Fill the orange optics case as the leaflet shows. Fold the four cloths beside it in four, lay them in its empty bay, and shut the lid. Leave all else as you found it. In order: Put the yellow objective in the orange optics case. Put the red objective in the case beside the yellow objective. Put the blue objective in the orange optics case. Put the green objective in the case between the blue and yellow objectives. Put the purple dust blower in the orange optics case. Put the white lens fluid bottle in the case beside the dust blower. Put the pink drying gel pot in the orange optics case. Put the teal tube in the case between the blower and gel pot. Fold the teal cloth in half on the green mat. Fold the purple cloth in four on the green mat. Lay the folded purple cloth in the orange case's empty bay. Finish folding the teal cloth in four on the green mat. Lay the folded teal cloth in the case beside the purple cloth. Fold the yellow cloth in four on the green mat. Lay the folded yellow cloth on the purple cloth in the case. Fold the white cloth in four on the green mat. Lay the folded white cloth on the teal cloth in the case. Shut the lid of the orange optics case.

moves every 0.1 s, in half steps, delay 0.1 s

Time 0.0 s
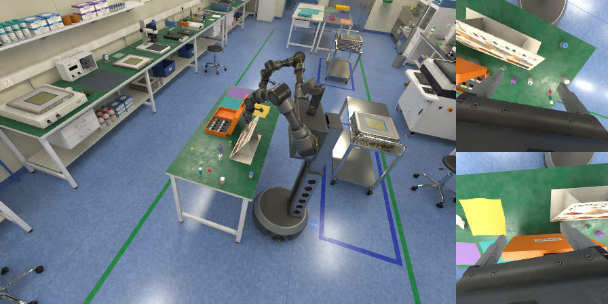C544 R592758700500600500484500401110e652674704 L551754580500600500484500401110e582655526

hold
L502502493500498500500
L505504482500494500490
L511508462500488500500
L519514441500480500492
L525518425500474500500
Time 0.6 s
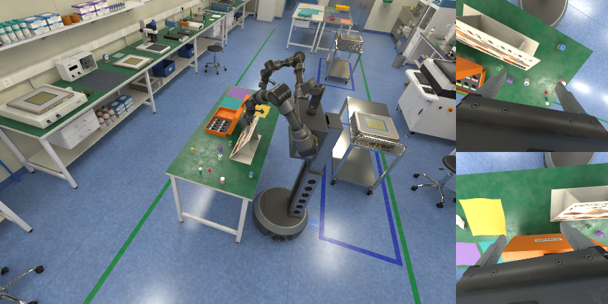C544 R592758700500600500484500401110e652674704 L553755574500600500491500400093e581654523

L527520415500472500491e477498423
L529522410500470500500e471506413
L527526412500468500490e468516413
L526532416499468499500e473518424
L524538423499468499496e475520438
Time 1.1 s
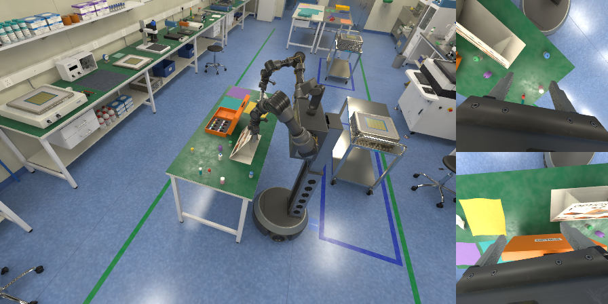C544 R592758700500600500484500401110e652674704 L560761554500600500515500401072e575654502

L522550436500472500500e464532449
L520564446500476500497e446554457
L514578457499482499500e443564477
L508586471499486499500e442568499
L505590485500490500500e441576513
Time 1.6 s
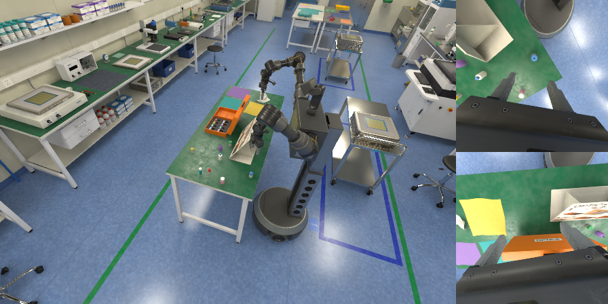C544 R592758699500600500484500401110e652674704 L565778537500600500540500408065e564666489

L506592492499492501496e437592512
L504594496499492501500e439606513
L502594496501490501500
L503592494501490501500e457598510
L503586494500492500500e465604503
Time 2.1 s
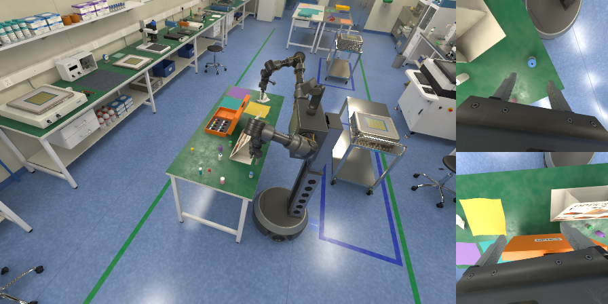C544 R592758700500600500484500401110e652674704 L566803535500600500548500412061e549690492

L503566497500494500500e475588496
L501542499500496500497
L501522499501498501497
L503508500501500501497
L503502500500500500500
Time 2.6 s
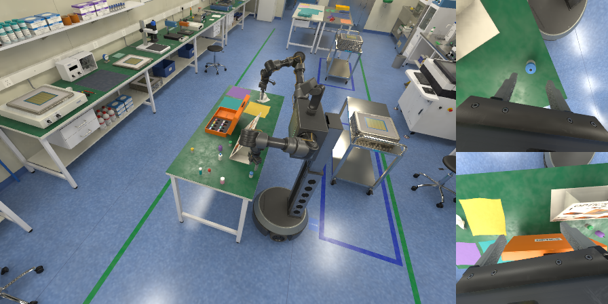C544 R592758700500600500484500401110e652674704 L567816534500600500551500414058e543708492

hold
hold
hold
L500504500
L500510500500500500497
L499522501
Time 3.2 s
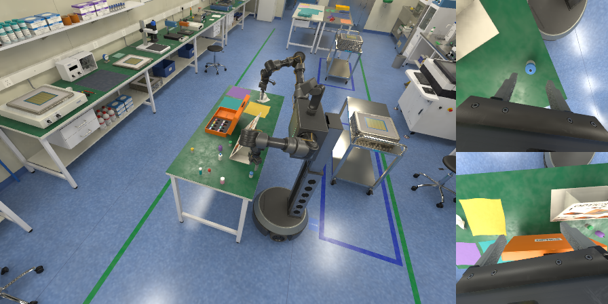C544 R592758700500600500484500401110e652674704 L567817534500600500551500414058e543709493

L499532501
L499540501500500500497e493550496
L499544501500500500493e493560490
L500544500e496556496
L500544500501500501497
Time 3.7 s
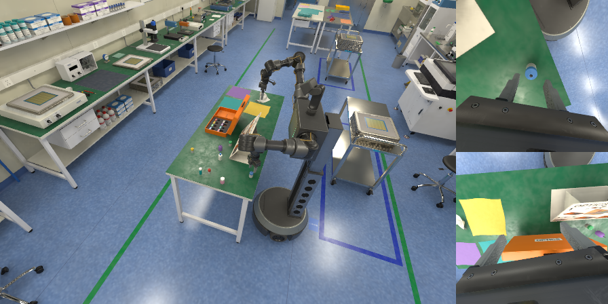C544 R592758700500600500484500401110e652674704 L566826535501600500551499414048e541720492

L500542500
L499536501
L500526503
L500516500
hold
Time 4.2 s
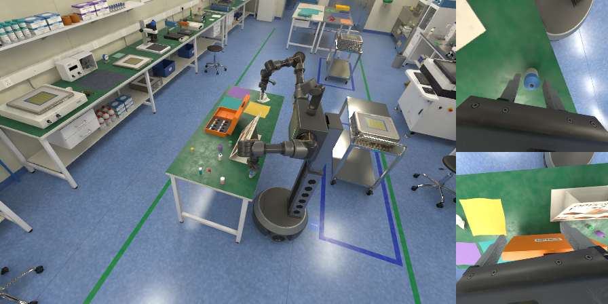C544 R592758700500600500484500401110e652674704 L566836535500600500551500414045e541730492

L500502500
L500500500
hold
L500500500500500500496
hold
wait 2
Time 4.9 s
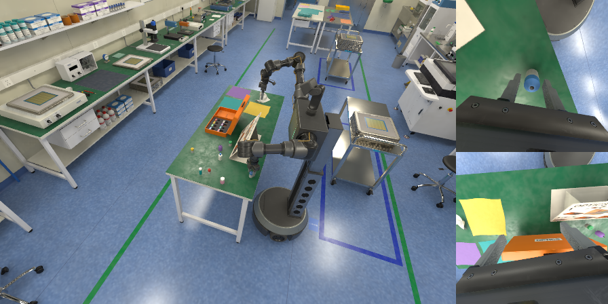C544 R592758700500600500484500401110e652674704 L566837535500600500551500414045e541731492

L501500499500500500496
hold
L500500500500500500496
hold
L500498500500500500496
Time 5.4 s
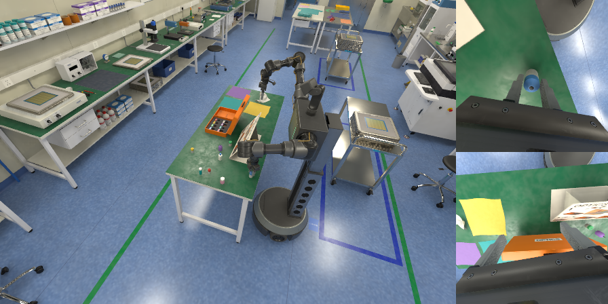C544 R592758700500600500484500401110e652674704 L566837535500600500551500414033e541731492

hold
L500500500500500500496
hold
L500500500500500500496
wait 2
L500492500
L500482500
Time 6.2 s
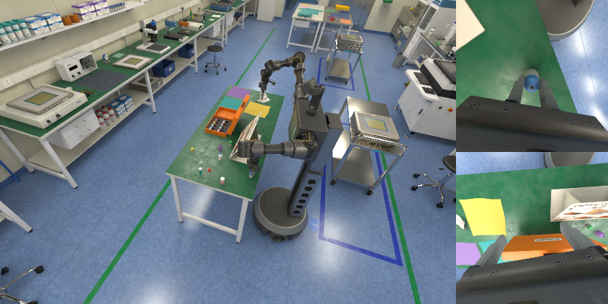C544 R592758700500600500484500401110e652674704 L566836535500600500551500414029e541731492

L499466499
L499450499
L499440496
L498436489
L492426480500494500500e511426474
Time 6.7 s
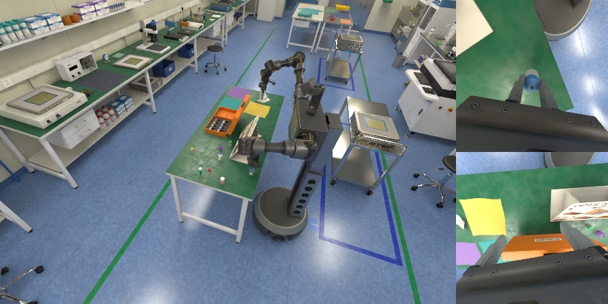C544 R592758700500600500484500401110e652674704 L566826535500600500551500414029e541722491

L487420468500490500500
L486422461499490499500
L486430461499492499500
L490450471500494500500
L492468483500496500500
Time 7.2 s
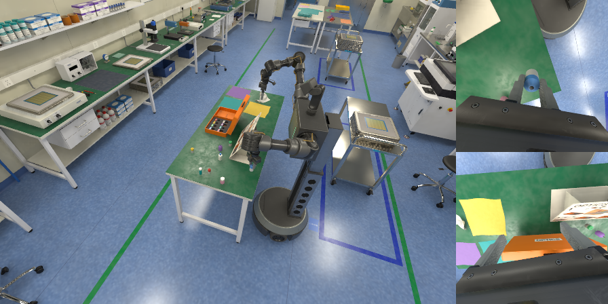C544 R592758700500600500484500401110e652674704 L563807527500600500557500418029e546703479

R500500500 L496486493
L499494499
hold
hold
hold
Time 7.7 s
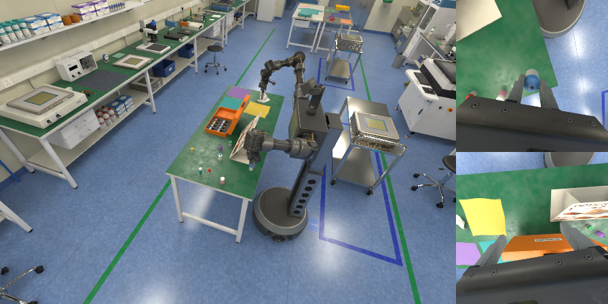C544 R592758700500600500484500401110e652674704 L562802524500600500558500419029e548700475

B500500503
B500500509
B500500516
B500500523
L500500497 B500500530
R497498497 B500500535
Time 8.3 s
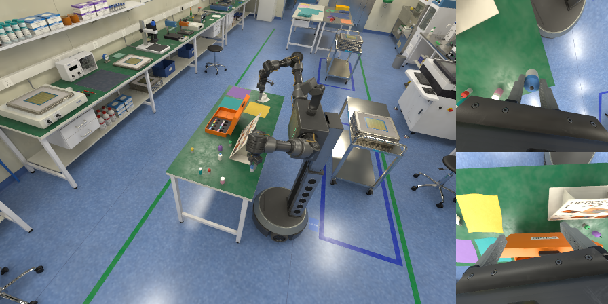C544 R586758696500600500488500401110e646674703 L563802520500600500562500421029e551700470

B500500541
L501500499500498500500 B500500546
B500500552
B500500557
L500498497 B500500562
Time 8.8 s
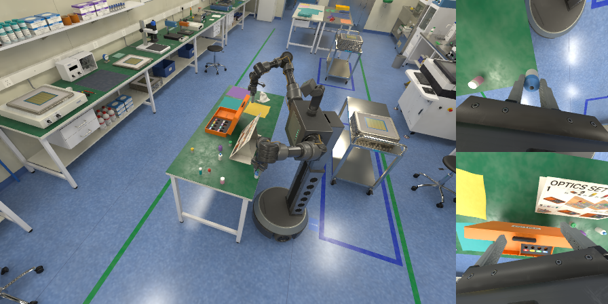C544 R564758682500600500505500400110e623674698 L571803504500600500574500433029e567700453

R500500497 B500500567
B500500570
B500500574
B500500578
B500500579
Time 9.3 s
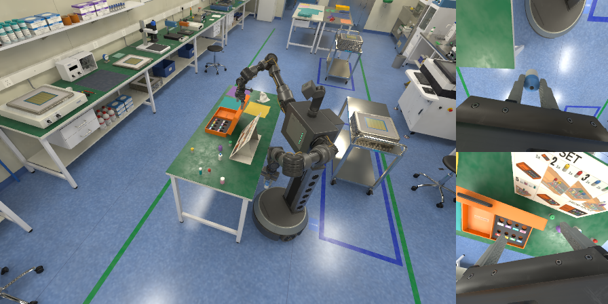C544 R536758653500600500530500405110e589674683 L588803482500600500589500454029e597700432

B500500582
B500500584
B500500585
B500500586
B500500587
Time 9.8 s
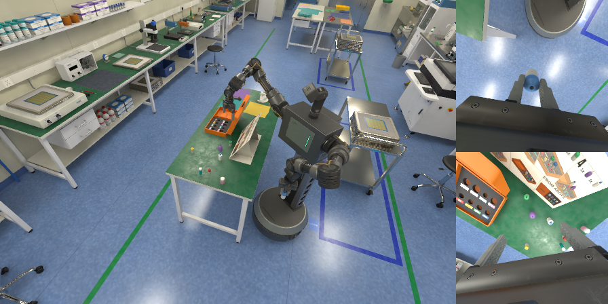C544 R514758609500600500557500418110e554674655 L614803463500600500599500483029e639700418

B500500586
B500500584
B500500582
B500500580
B500500578
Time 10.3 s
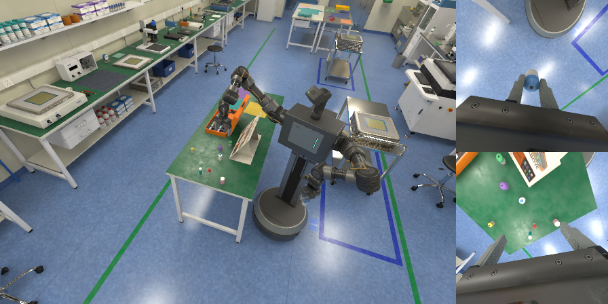C544 R505758559500600500580500440110e529674615 L647803452500600500599500515029e685700417

B500500576
B500500572
B500500569
B500500564
B500500560
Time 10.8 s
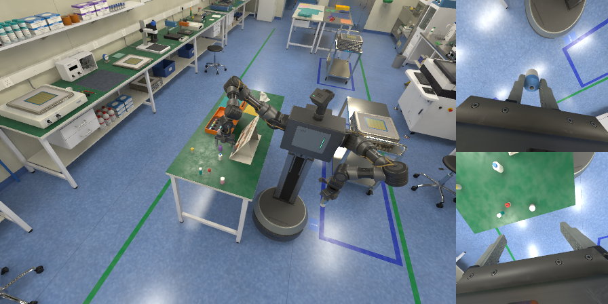C544 R511758516500600500594500465110e519674576 L677803452500600500591500542029e723700428

B500500555
B500500550
B500500544
R499500501 B500500537
L497498500 B500500532
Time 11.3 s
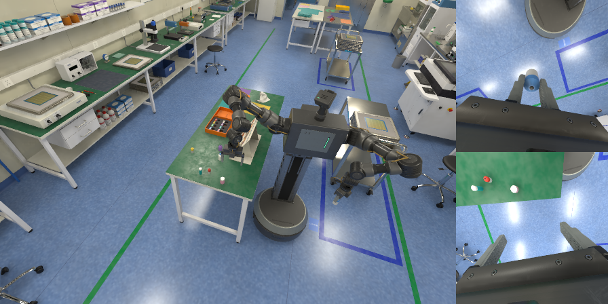C544 R522758488500600500599500483110e518674546 L697803456500600500582500558029e748700443

R497500503 B500500526
B500500519
B500500512
R500500503 B500500506
B503500502
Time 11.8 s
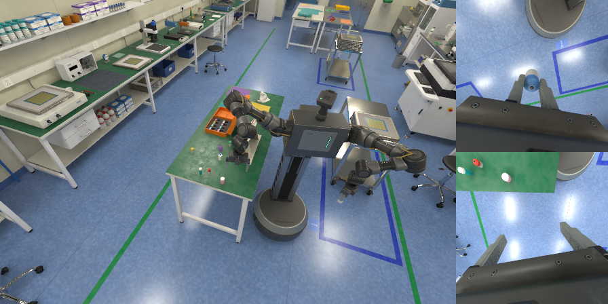C544 R530758474500600500600500493110e520674534 L707803460500600500575500566029e757700451

B510500500
R499500499 L499500499 B519500499
B528500499
B537500500
B546500500
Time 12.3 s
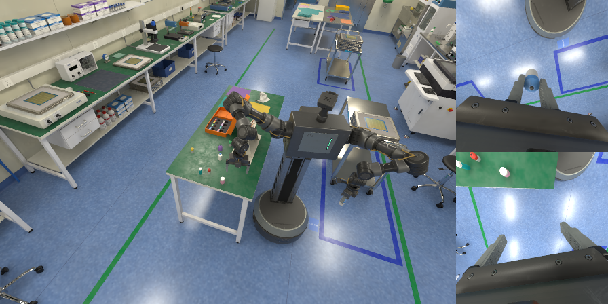C544 R529757467500600500600500494110e519674527 L707802454500600500575500566029e757700444

B552500500
B558500500
B562500500
B565500500
B569500501
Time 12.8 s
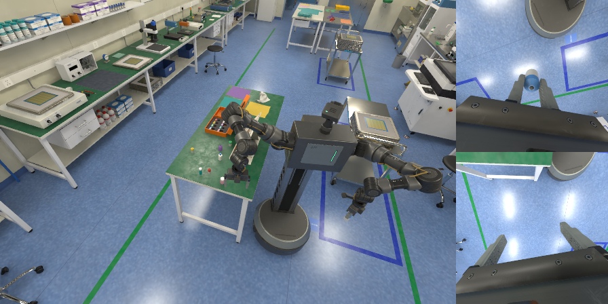C544 R527757438500600500600500494110e517674498 L705802425500600500575500566029e755700415

B570500501
B569500501
B569500500
B567500500
B562500500
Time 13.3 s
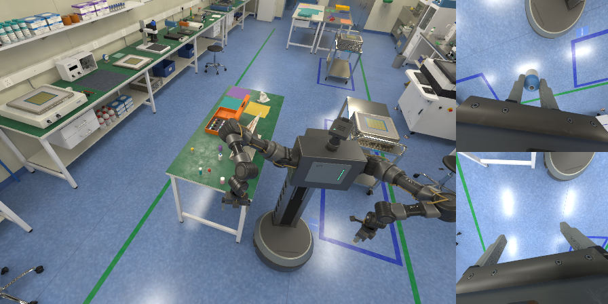C544 R525758400500600500600500494110e515674460 L702803387500600500575500566029e753700378

B556500500
B551500500
B544500500
B537500501
B528500501
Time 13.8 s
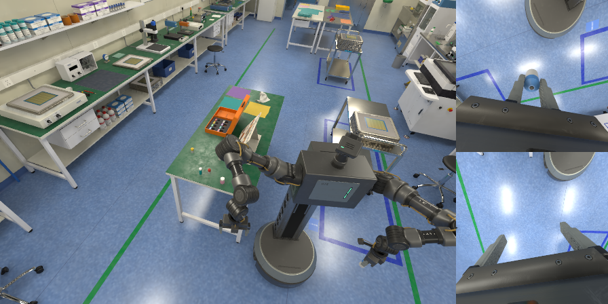C544 R523758370500600500600500494110e513674430 L701803357500600501575500566029e751700348

B519500500
B510500500
B504500498
B503500494
B507500488
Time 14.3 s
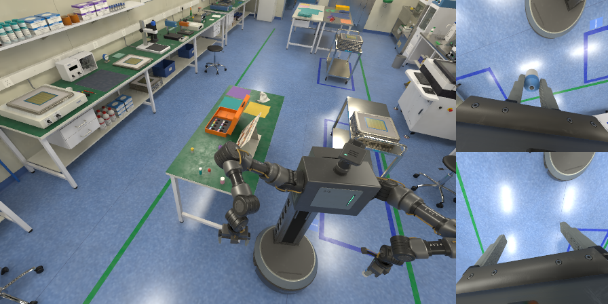C544 R523758361500600500600500494110e513674421 L700803348500600500575500566029e750700339

B513500482
B517500476
L497502494500502500500 B521500470
R499500501 B525499464
B529499459
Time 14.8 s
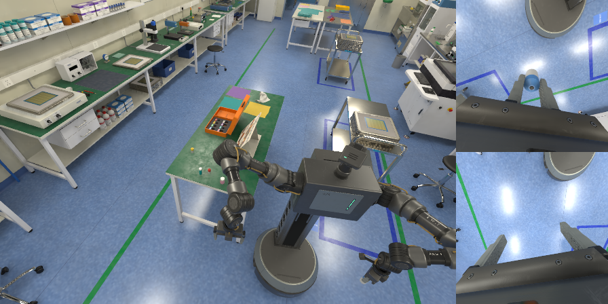C544 R517758363500600500599500488110e510674424 L693803340500600500579500562029e742700325

L499498501 B533499455
B536499451
B540498444
R499502499 B543498439
R497502503 L497498500 B546497435
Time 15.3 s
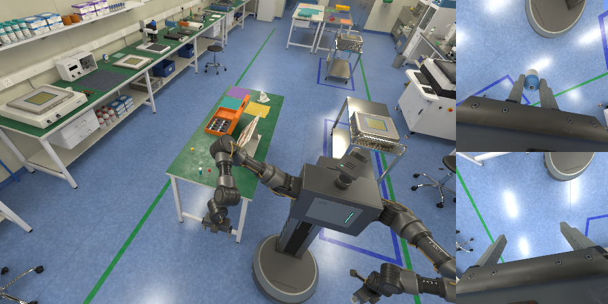C544 R501757372500600500595500469110e506674433 L670803315500600500589500545029e716700294

B548497432
B551497430
B554496427
B555496422
B556496422
